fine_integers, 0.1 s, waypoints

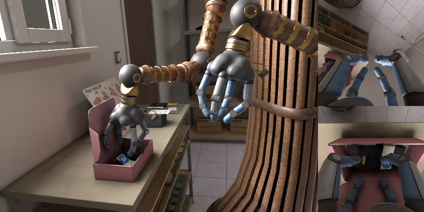R 671 64 71, 17 -10 -98, 96 26 14, 85, tips 0 -53 178, 51 0 178, 0 52 178, -52 0 178. L 418 356 240, 31 1 -95, -67 71 -22, 36, tips 0 28 179, 28 0 179, 0 -28 178, -28 0 179. Base. Camera 735 966 454, -22 -94 -25, -96 25 -8
67064,6438,7052,17961,23299,325,8548,0,-5318,17808,5083,3,17813,-3,5189,17791,-5151,13,17781,41764,35600,24046,-10897,26219,-1649,3571,0,2753,17895,2817,21,17892,-19,-2779,17834,-2770,10,17877,0,0,0

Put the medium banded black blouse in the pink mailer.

67308,6581,7252,17928,23250,354,7030,0,-5018,17908,4783,3,17913,-3,4889,17891,-4951,13,17881,41778,35660,24029,-10796,26272,-1626,3605,0,2748,17882,2825,19,17836,-18,-2816,17850,-2780,9,17827,-3,-27,1
